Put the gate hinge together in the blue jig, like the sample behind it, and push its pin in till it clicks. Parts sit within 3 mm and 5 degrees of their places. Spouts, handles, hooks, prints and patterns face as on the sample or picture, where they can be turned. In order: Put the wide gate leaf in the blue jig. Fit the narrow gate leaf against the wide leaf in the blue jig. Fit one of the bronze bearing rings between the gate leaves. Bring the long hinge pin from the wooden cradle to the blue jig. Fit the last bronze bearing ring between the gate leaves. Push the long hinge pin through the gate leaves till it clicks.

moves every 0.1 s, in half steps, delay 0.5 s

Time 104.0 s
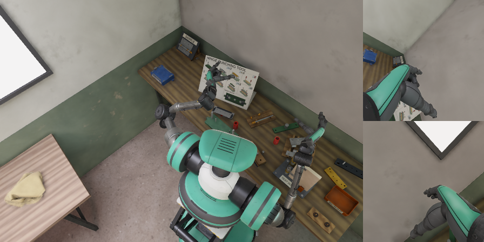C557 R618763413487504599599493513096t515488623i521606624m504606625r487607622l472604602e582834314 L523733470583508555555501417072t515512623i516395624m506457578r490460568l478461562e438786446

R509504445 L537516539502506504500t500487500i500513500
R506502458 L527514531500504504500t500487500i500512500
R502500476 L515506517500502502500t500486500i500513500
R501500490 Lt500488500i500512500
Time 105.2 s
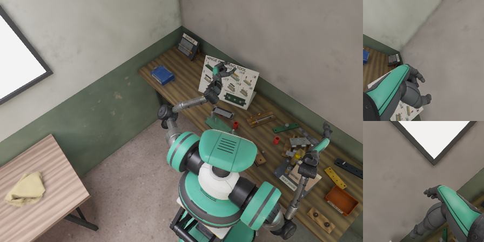C557 R620764399487504599599493513096t515488623i521606624m504606625r487607622l472604602e580835303 L531738479585511551551504414020t515478624i515430625m506457574r490460566l478461560e441789446

Lr500500501l500500501 B491515463
Lt500504501m500500501 B489518453
B487521445
B485525438
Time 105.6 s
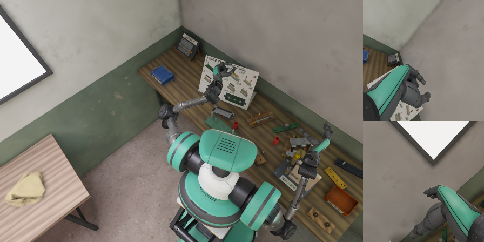C557 R620764397489504599599494511096t515488623i521606624m504606625r487607622l472604602e578835301 L533738479586511549549504413005t516468622i517440623m506457573r490460565l479460558e442789447

B484528431
L496500502 B483530425
B482531421
B481532419
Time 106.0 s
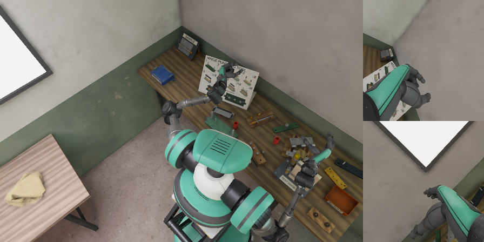C557 R619764382502504600600493498096t515488623i521606624m504606625r487607622l472604602e565835292 L544738474592511538538504407018t515476624i515430625m506457574r490460566l478460559e449789455

B482533418
B482533419
B482532420
B482530423
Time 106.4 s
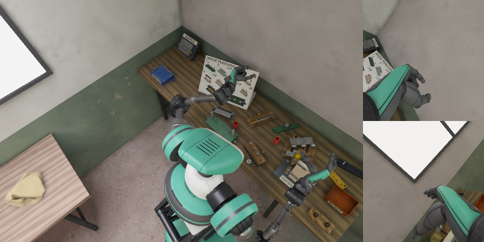C557 R613764357523504597597493477096t515488623i521606624m504606625r487607622l472604602e541835281 L559738464598511517517504402018t515477624i515430625m506457574r490460566l478460559e462789465

B484528428
B485526435
B486523441
B488520449
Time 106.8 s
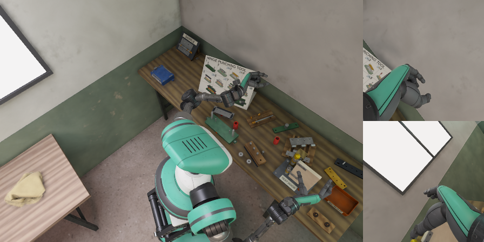C557 R600764332546504589589493455096t515488623i521606624m504606625r487607622l472604602e513835275 L573738449599511493493504400018t515477624i515430625m506457574r490460566l478460559e480789473

B490516458
B492512469
B495508479
B498504490
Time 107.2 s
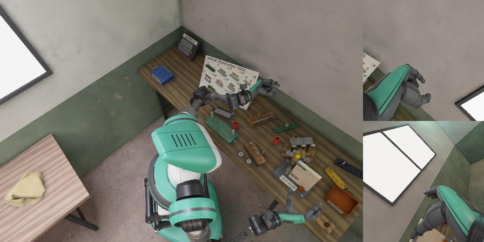C557 R586764314562504578578493438096t515488623i521606624m504606625r487607622l472604602e489835276 L582738434596511474474504404018t515477624i515430625m506457574r490460566l478460559e495789476

hold
hold
hold
hold
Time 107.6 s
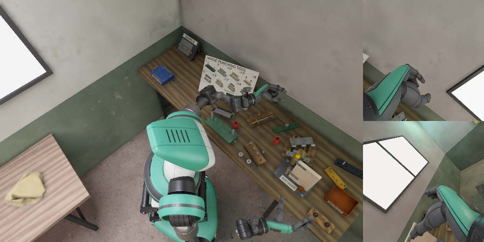C557 R577764307570504572572493431096t515488623i521606624m504606625r487607622l472604602e477835278 L585738426593511465464504407018t515477624i515430625m506457574r490460566l478460559e503789476

hold
hold
hold
L506510499502504502500
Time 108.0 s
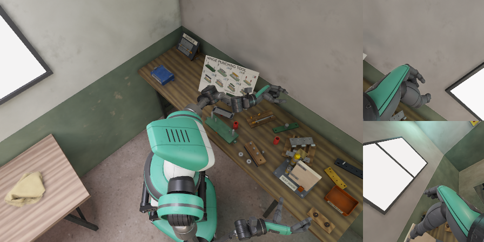C557 R577764306570504571571493430096t515488623i521606624m504606625r487607622l472604602e477835278 L586738425593511464464504407018t515477624i515430625m506457574r490460566l478460559e504789476

L512524497506510505500
L522542496511516507500
L531558495515522511500
L537570493519526514500e454496524
L541576492519528514500e458492522
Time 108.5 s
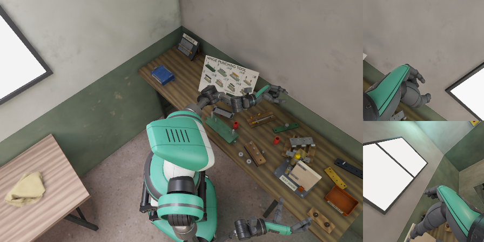C557 R577764306570504571571493430096t515488623i521606624m504606625r487607622l472604602e477835278 L586738425592512463463504407018t515477624i515430625m506457574r490460566l478460559e503789476

L541576490519530514500e469492515
L541576490519530516500e481494508
L541576492519530516500
L541576492519528516500
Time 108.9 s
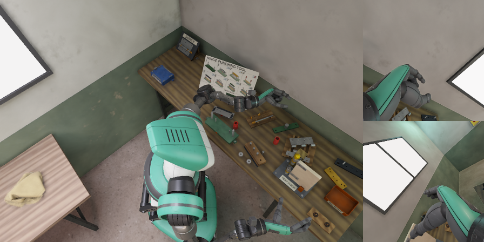C557 R577764306570504571571493430096t515488623i521606624m504606625r487607622l472604602e477835278 L592750423585523452449510415018t515477624i515430625m506457574r490460566l478460559e495790480

L543576490521528514500
L543576488521530514500
L543576488519530516500
L543576490519528516500
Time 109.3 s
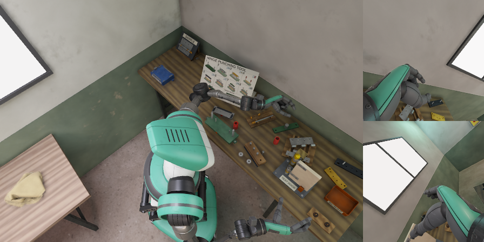C557 R577764306570504571571493430096t515488623i521606624m504606625r487607622l472604602e476834278 L600767420570539440431515429018t515477624i515430625m506457574r490460566l478460559e491789482

L541576488519528514500
L541576488519528514500
L543574488519528514500
L543576488521530514500
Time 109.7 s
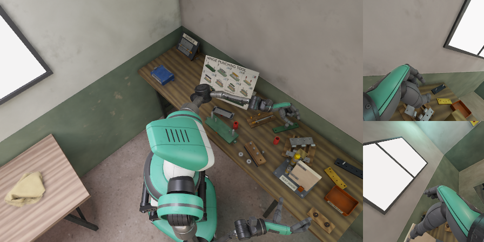C557 R577764306570504571571493430096t515488623i521606624m504606625r487607622l472604602e476835278 L609784418551554433416515448018t515477624i515430625m506457574r490460566l478460559e495791480

L541578486521530514500
L541576486521528514500
L541574488519526514500
L537568487517524512500
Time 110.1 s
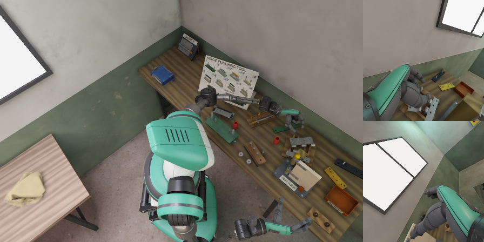C557 R577764306570504571571493430096t515488623i521606624m504606625r487607622l472604602e476835278 L617801415531568433406512468018t515477624i515430625m506457574r490460566l478460559e504794474

L527552490513520509500
L517532493510512505500
L508514499506506503500
hold
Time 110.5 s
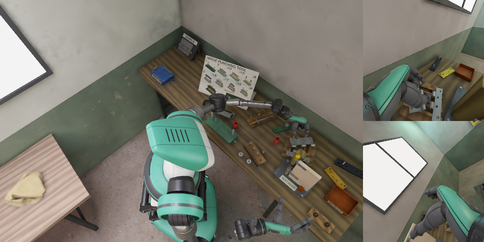C557 R577764306570504571571493430096t515488623i521606624m504606625r487607622l472604602e476835278 L625818412510579439401505490018t515477624i515430625m506457574r490460566l478460559e516796463

hold
hold
hold
L506510505500498500500
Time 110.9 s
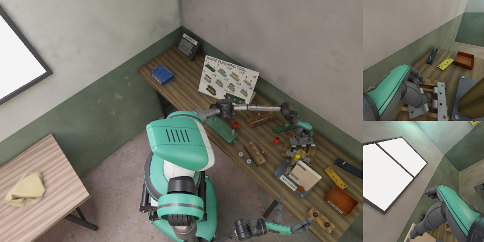C557 R577764306570504571571493430096t515488623i521606624m504606625r487607622l472604602e476835278 L629826411499583445400500501018t515477624i515430625m506457574r490460566l478460559e522795455

L513522509
L519538512
L521546512502498500500
L515548509
L508542505
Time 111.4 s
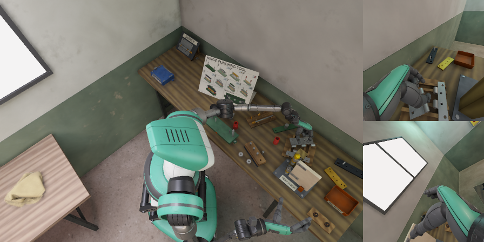C557 R577764306570504571571493430096t515488623i521606624m504606625r487607622l472604602e476835278 L629826411499583445400500501018t515477624i515430625m506457574r490460566l478460559e523795454

L502536502
L500530502
L500516500
hold
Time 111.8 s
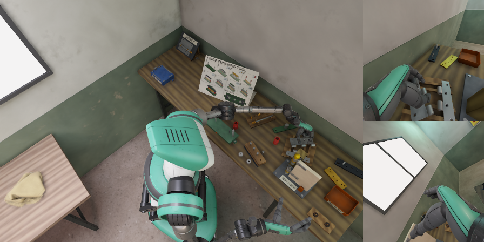C557 R577764306570504571571493430096t515488623i521606624m504606625r487607622l472604602e476835278 L633834413500584445400499500018t515477624i515430625m506457574r490460566l478460559e525797449

L500498500
hold
Lt500497500i500502500
L500500500498500500500t500495500i500504500
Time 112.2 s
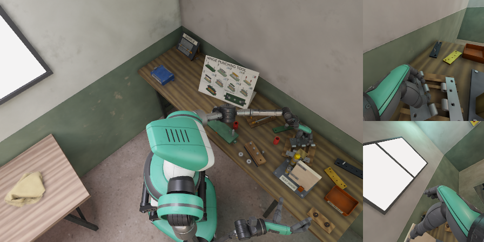C557 R577764306570504571571493430096t515488623i521606624m504606625r487607622l472604602e476835278 L634842414500584446400500500018t515477624i515430625m506457574r490460566l478460559e526798447

L498502498t500495500
Lt500496500i500504500
L500500500500500498500t500496500i500504500
Lt500496500i500504500
Lt500496500i500504500
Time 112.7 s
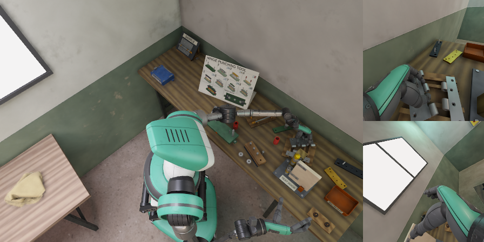C557 R577764306570504571571493430096t515488623i521606624m504606625r487607622l472604602e476835278 L634842414500584445400500500015t515474624i515431625m506457574r490460566l478460559e526798447

Lt499496500i500504500
Lt500499500i500501500
Lt501490497i502510497m500500498r500500499l501500499
L500496500t502479492i503520492m500500497r500500497l501500497
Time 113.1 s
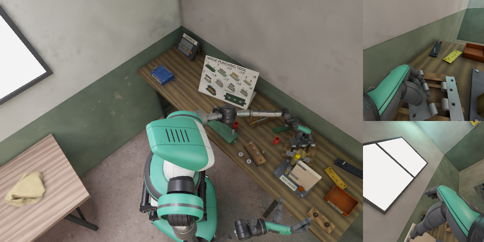C557 R577764306570504571571493430096t515488623i521606624m504606625r487607622l472604602e476835278 L634842414501583445400501500008t515469624i515436625m506457574r490460566l478460559e525799447

L500488504t503473488i505526488m500500497
L499472508i505525489m500500497r500500497
L498458520t504475489i505525489m500500497r500500497l500500498e500482520
L499448530m500500497l500500498e500474522
L499440538m500500497r500500497l500500498
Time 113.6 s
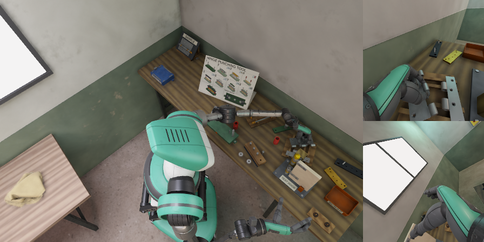C557 R577764306570504571571493430096t515488623i521606624m504606625r487607622l472604602e476835278 L634842414501583445400500500004t515466624i515439625m506457573r490460565l479460558e525799447

L499430538500502500500m500500497r500500497l500499498
L497424534
L491420529500502500500m500500497r500499498l500499498
L469428535500510500500
